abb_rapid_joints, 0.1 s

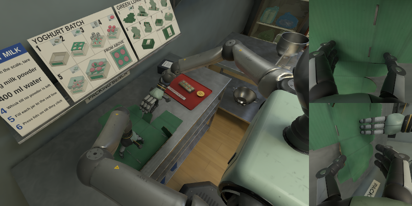R joints 87 43 -115 79 -23 38 56, 614 -119 114, 4 77 -63, 3 63 78, 72, tips 0 -46 145, 23 44 146, 0 44 147, -23 44 147. L joints 86 16 -113 76 -66 2 58, 567 94 19, 0 -1 -100, 6 100 -1, 119, tips 0 69 145, 23 -67 147, 0 -67 147, -23 -67 147. Torso joints 761. Base. Camera 174 314 886, 44 -49 -76, -77 -63 -4
T_ROB_R: MoveAbsJ [86.9,42.6,-115.2,79.5,-22.6,37.5,56.0], vmax, fine, tool0;
T_ROB_R: g_MoveTo 72.3;
T_ROB_R: Set_thumb [0.0,-45.8,144.7];
T_ROB_R: Set_index [23.0,44.5,146.5];
T_ROB_R: Set_middle [0.0,44.2,146.5];
T_ROB_R: Set_ring [-23.0,44.2,146.5];
T_ROB_L: MoveAbsJ [86.3,16.2,-112.8,76.3,-65.5,2.3,57.9], vmax, fine, tool0;
T_ROB_L: g_MoveTo 118.6;
T_ROB_L: Set_thumb [0.0,69.5,145.0];
T_ROB_L: Set_index [23.0,-66.8,146.7];
T_ROB_L: Set_middle [0.0,-66.8,146.6];
T_ROB_L: Set_ring [-23.0,-66.8,146.6];
Set_torso [760.8];
Set_base [0.0,0.0,0.0];

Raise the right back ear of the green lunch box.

T_ROB_R: MoveAbsJ [84.8,38.6,-113.2,78.3,-21.0,35.8,57.9], vmax, fine, tool0;
T_ROB_R: g_MoveTo 67.8;
T_ROB_R: Set_thumb [0.0,-40.7,144.9];
T_ROB_R: Set_index [23.0,45.0,146.3];
T_ROB_R: Set_middle [0.0,44.4,146.5];
T_ROB_R: Set_ring [-23.0,44.4,146.5];
T_ROB_L: MoveAbsJ [85.0,15.8,-113.6,75.1,-64.4,2.1,56.9], vmax, fine, tool0;
T_ROB_L: g_MoveTo 103.4;
T_ROB_L: Set_thumb [0.0,59.4,148.0];
T_ROB_L: Set_index [23.0,-62.5,147.7];
T_ROB_L: Set_middle [0.0,-63.7,147.7];
T_ROB_L: Set_ring [-23.0,-65.9,147.6];
Set_torso [759.3];
Set_base [0.0,0.2,0.1];
